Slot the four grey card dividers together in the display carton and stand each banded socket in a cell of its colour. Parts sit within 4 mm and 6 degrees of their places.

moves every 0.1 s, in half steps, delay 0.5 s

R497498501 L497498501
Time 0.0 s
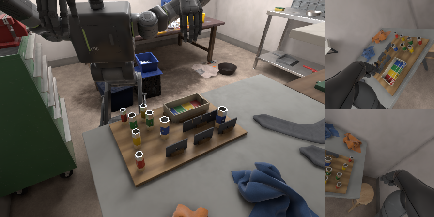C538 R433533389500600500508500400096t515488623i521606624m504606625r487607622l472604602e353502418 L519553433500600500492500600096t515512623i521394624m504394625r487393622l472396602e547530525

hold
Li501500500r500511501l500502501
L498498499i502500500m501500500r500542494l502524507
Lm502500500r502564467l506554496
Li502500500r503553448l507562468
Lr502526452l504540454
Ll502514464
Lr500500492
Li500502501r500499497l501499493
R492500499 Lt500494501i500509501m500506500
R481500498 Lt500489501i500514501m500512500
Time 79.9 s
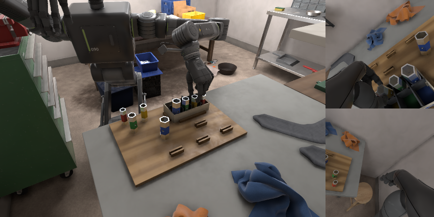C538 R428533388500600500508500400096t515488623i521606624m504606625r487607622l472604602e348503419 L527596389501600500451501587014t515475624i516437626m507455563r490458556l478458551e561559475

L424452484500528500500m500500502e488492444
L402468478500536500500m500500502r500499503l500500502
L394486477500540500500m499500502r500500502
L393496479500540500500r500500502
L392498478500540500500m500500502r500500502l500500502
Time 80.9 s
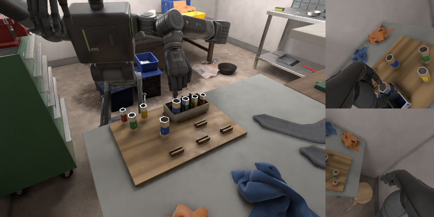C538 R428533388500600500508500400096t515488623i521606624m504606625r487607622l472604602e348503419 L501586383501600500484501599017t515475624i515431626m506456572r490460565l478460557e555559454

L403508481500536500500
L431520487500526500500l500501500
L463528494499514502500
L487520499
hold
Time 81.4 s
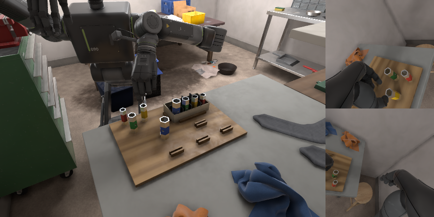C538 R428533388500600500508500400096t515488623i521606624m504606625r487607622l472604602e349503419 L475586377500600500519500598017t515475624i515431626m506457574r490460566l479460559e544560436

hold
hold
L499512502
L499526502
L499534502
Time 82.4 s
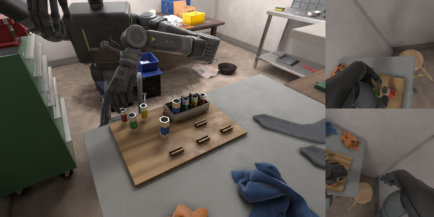C538 R428533388500600500508500400096t515488623i521606624m504606625r487607622l472604602e349503419 L463596374500600500534500594017t515475624i515431626m506457574r490460566l479461559e540566431

Lt500495500i500506500
hold
Li500507500
Lt500496500i501507500
Lt500496500i501507500
Lt500499500i500503499
Lt501495498i501506497m500500499r500500499
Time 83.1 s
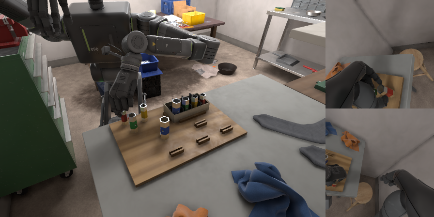C538 R428533388500600500508500400096t515488623i521606624m504606625r487607622l472604602e349503419 L463598374500600500534500594011t515472624i515435626m506457574r490460566l479461559e540567432

Lt501490497i501510496m500500497r500500497l501499498
Lt501488496i502511496
Lm500500497r500500497l501499497
L498486504m500500497r500500497
L499466502t501489497m500500497r500500497l500500498e500480496
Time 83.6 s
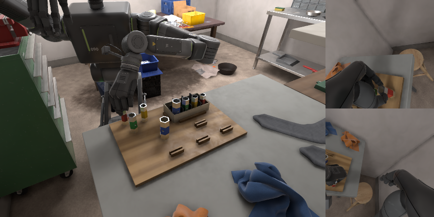C538 R428533388500600500508500400096t515488623i521606624m504606625r487607622l472604602e349503419 L463598374500600500534500594009t515471625i515439626m506456574r490460566l479461559e540567432

L501438503m500500497r500500497l500500498e499466493
L503410503e499454493
L523404512500504500500m500500497r500500497l500499498
L557420525500506500500
L588454539500508500500
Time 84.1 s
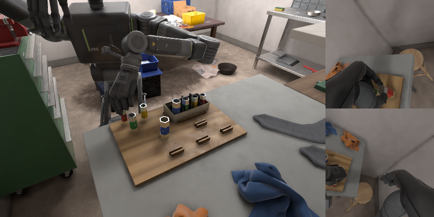C538 R428533388500600500508500400096t515488623i521606624m504606625r487607622l472604602e349503419 L463597374500600500534500594007t515470624i516440625m507456570r490460562l479460556e540566431

L602478546500508500500m500500497r500499498l500499498
L604494547500510500500
L607498546500510500500
L606500547501510498500m500499499r499499499
L604500547501510498500
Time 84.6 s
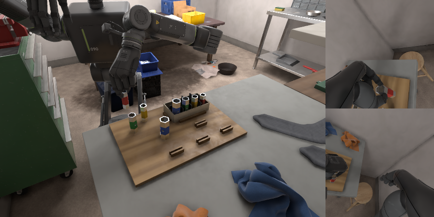C538 R427533388500600500508500400096t515488623i521606624m504606625r487607622l472604602e348503419 L473578378500600500537500593007t515470624i516440625m507456566r490460558l479459553e546557438

L604500547500510500500
L607500546500510500500t502489497r500498499
L607500546500508500500
L602498546500510500500
L586498538501508498500
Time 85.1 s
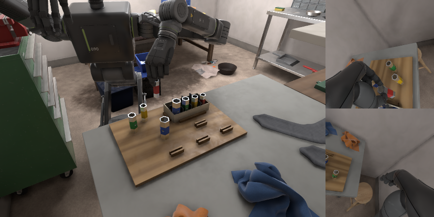C538 R428533388500600500508500400096t515488623i521606624m504606625r487607622l472604602e348503419 L497577388500600500544500590007t515470624i516440625m507455563r490458556l478458551e559558465

L566498529501506498500
L538500517
L516498509500502500500
hold
hold
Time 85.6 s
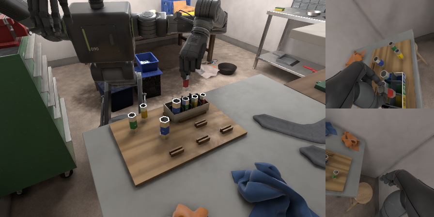C538 R428533388500600500508500400096t515488623i521606624m504606625r487607622l472604602e348503419 L524578400499600500551501586008t516470624i516440625m507455563r490457556l478458551e562554490

hold
hold
hold
L496498500
hold
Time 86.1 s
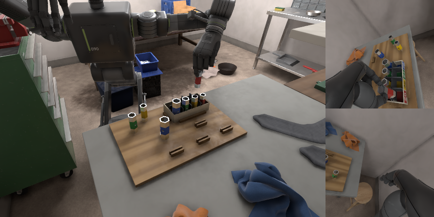C538 R428533388500600500508500400096t515488623i521606624m504606625r487607622l472604602e348503419 L531578403500600500553501585008t516470624i516440625m507455563r490457556l478458551e561553494

hold
hold
L497510501501500498500
L497526501
L497546501499500497500
L499556502e499502517
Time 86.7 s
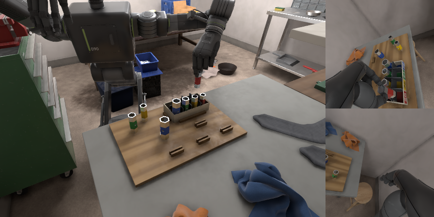C538 R428533388500600500508500400096t515488623i521606624m504606625r487607622l472604602e348503419 L531578403500600500553500585008t516470624i516440625m507455563r490457556l478458551e561553493

L499562502
L497558501
L497544501
L498530504
hold
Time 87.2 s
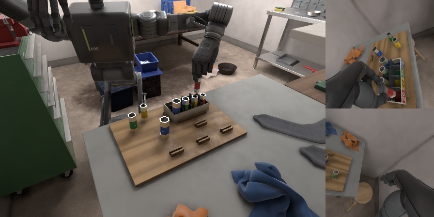C538 R428533388500600500508500400096t515488623i521606624m504606625r487607622l472604602e348503419 L531587402501600500553500585008t516470624i516440625m507455563r490457556l478458551e561553495

L497502501
hold
hold
hold
Lt500494499i500505499
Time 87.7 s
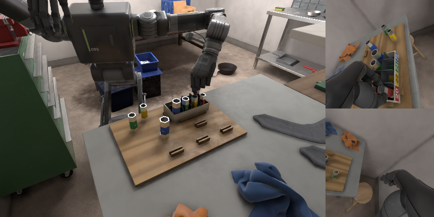C538 R428533388500600500508500400096t515488623i521606624m504606625r487607622l472604602e348504419 L531597402501600500553500585008t516470624i516440625m507455563r490457556l478458551e561553497

Lt500499500i500501500
L499496502t500501500i500499500
Lt500502500i500499500
Lt500502500i500498500
Lt500503500i500497500
Lt500504500i500494500m500502503r500502504l500501502
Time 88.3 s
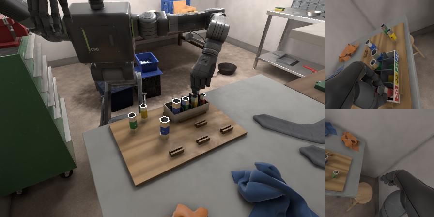C538 R428533388500600500508500400096t515488623i521606624m504606625r487607622l472604602e348504419 L531597402501600499553500585008t516470624i515439626m507455563r490457556l478458551e561553497

L497492501t500502500m500502505l501503503
L497476501m500501507r500502507l501502505
L493454497m499500506r500500504l500501503
L481434478500496500500m499499506r500500504l500500502
L467428457500494500500l500500502
L448448431500492500500m500500502r500500502
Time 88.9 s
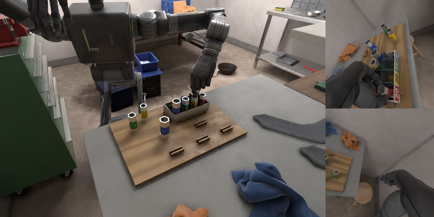C538 R428533388500600500508500400096t515488623i521606624m504606625r487607622l472604602e348504419 L531597402501600499553500585015t515475624i516434626m507456564r490458557l478459552e561553497

L435474414502492501500m500500502r500500502e496520382
L431492405500490500500m500500501l500500502e486518380
L431496405500490500500r500501501e477514385
L428502406500488500500r500501501
L428502406498490499500l501500501
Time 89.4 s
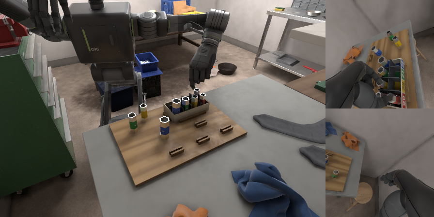C538 R428533388500600500508500400096t515488623i521606624m504606625r487607622l472604602e348504419 L527584396501600499551500586016t515475624i516431626m506456573r490459564l478461557e562556485

L433506411498490499500
L439512420497490501500
L457522444
L474526469498496499500
L491520491
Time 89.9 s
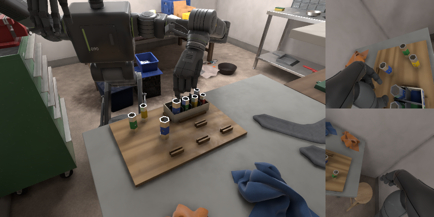C538 R428533388500600500508500400096t515488623i521606624m504606625r487607622l472604602e348503419 L508583370500600501543499591016t515475624i516431626m506457574r490460566l478461559e555560455

hold
hold
hold
L497498501
L497506501t499504500i499496499
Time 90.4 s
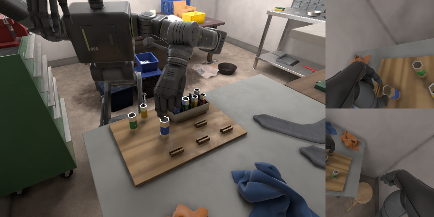C538 R428533388500600500508500400096t515488623i521606624m504606625r487607622l472604602e348503419 L498589357500600500538500593016t515475624i516431626m506457574r490460566l479461560e548563442

L499514502
L499520502t500504500
L499520502i500498500
L497522503
L497518501
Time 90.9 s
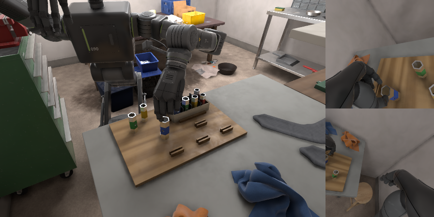C538 R428533388500600500508500400096t515488623i521606624m504606625r487607622l472604602e348503419 L499589357500600500538500593017t515475624i516431626m506457574r490460566l479461560e548563442

L497510501
hold
hold
hold
Lt500495500i500504500
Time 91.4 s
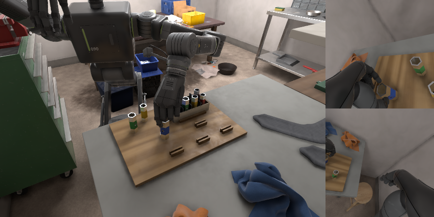C538 R428533388500600500508500400096t515488623i521606624m504606625r487607622l472604602e348503419 L499595357500600500538500593022t515479624i515427625m506456574r490460566l479461560e549565443

hold
L499498502
Lt500496500i500504500
hold
Lt500497500i500504500
Lt500501500i500501500
Lt500497499i500503499l500500499
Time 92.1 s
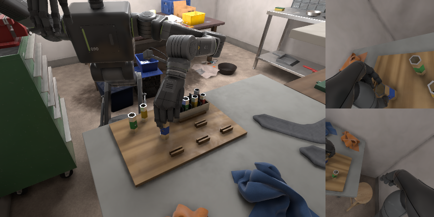C538 R428533388500600500508500400096t515488623i521606624m504606625r487607622l472604602e348503419 L499596357500600500538500593016t515475624i515430625m506457574r490460566l479461560e549566443

Lt500492498i500507498m500500497r500500497l500500498
Lt501488497i501510497l500500497
L497486503m500500497r500500497l501500497e503490499
L497466503m500500497r500500497
L499436502m500500497r500500497l501499498
L499406502m500500497r500500497l500500498
L501398518500502500500m500500497r500500497l500500498
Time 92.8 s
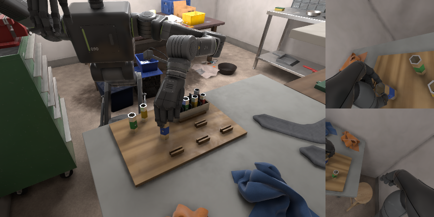C538 R428533388500600500508500400096t515488623i521606624m504606625r487607622l472604602e348503419 L499596357500600500538500593012t515472624i515433625m506456572r490460564l479461558e549566443

L506404546500506500500m500500497l500500498
L514428576500512500500m500500497r500499497l500499498
L517454600500516500500e539484570
L518476611500518500500i501510498m500499497l500499498
L518492611500518500500
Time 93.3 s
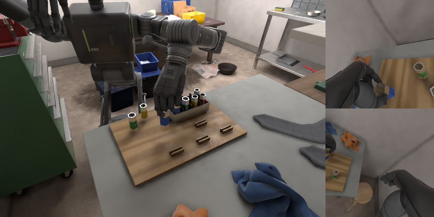C538 R428533388500600500508500400096t515488623i521606624m504606625r487607622l472604602e348503419 L499578359500600500539500592012t515472624i515433625m506456567r490460560l479461554e548560441

L515506590503516499500t500490498r499499499l500499499
L509520559503510499500
L502524529
Lr500498499
L498502504
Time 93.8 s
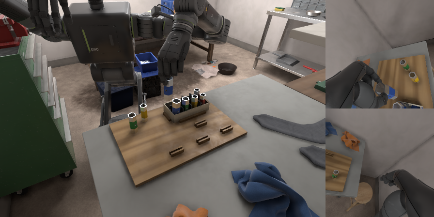C538 R428533388500600500508500400096t515488623i521606624m504606625r487607622l472604602e349503419 L504570384500600499551501586012t515472624i515433625m506455563r491459557l479459551e557556458

hold
hold
L498512504499500502500
L500532504499498502500
L500552504
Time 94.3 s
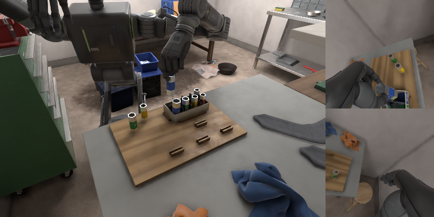C538 R428533388500600500508500400096t515488623i521606624m504606625r487607622l472604602e348504419 L505574389501600500553500585012t515472624i515433625m506455563r490457556l478459551e559557466

L499560502
L497566501
L497562501
L498548504
L498532504
L499516502
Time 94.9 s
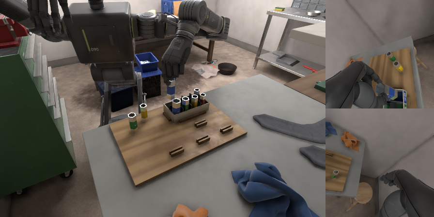C538 R428533388500600500508500400096t515488623i521606624m504606625r487607622l472604602e348503419 L505583389500600500553500585012t515472624i515433625m506455563r490457556l478459551e560559470

L497504501
hold
hold
Lt501495499i501505499
L497496501t501500500i500501500
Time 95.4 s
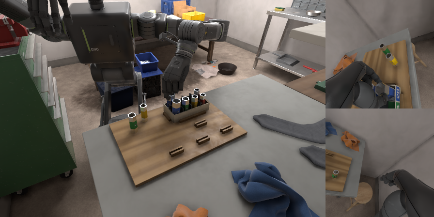C538 R428533388500600500508500400096t515488623i521606624m504606625r487607622l472604602e348503419 L505594389500600500553500585012t515472624i515433625m506455563r490457556l478459551e561560473

Lt500501500i500499500
Lt500502500i500498500
L499496502t500502500i500498500
Lt500503500i500497500
Lt500505500i500496500m500501504r500502504l500501502
Li500497500m500502507r500501503l501502505
Lm500501509r500502507l500501504
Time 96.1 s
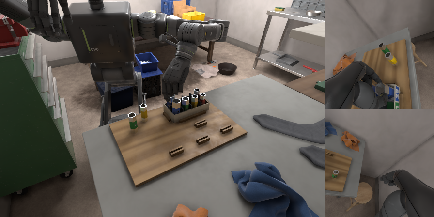C538 R428533388500600500508500400096t515488623i521606624m504606625r487607622l472604602e348503419 L505595389500600500553500585015t515474624i515432625m506455563r490457556l478459551e561561473

L497486503
L497466503m500499504r500500504l500500502
L484450493496508498500m500500502r500500502
L466442478492518494500m500500502r500500502
L447456466489528491500l500500502e483498431
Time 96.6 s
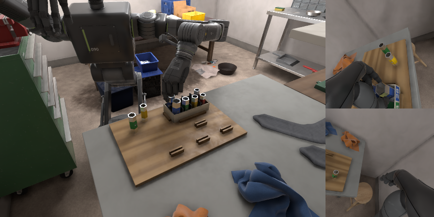C538 R428533388500600500508500400096t515488623i521606624m504606625r487607622l472604602e348503419 L505594389500600500553500585021t515479624i515428625m506457569r490458560l479460555e561560473

L437482459488532488500r500500502
L434504457488536488500r500501501
L432514456485538489500l501500501
L435514455485538489500
L436512456485536489500
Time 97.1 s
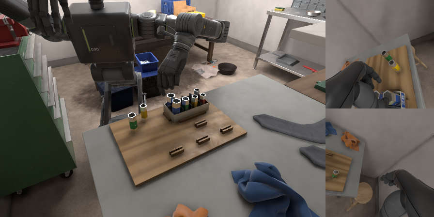C538 R428533388500600500508500400096t515488623i521606624m504606625r487607622l472604602e348503419 L500584385503600495562502579022t515479624i515427625m506457574r490459565l478460557e559560464

L436512458485534489500l500501501
L437512461487534490500
L446510465489530491500
L459506475490522493500
L475502487493512497500e487498481
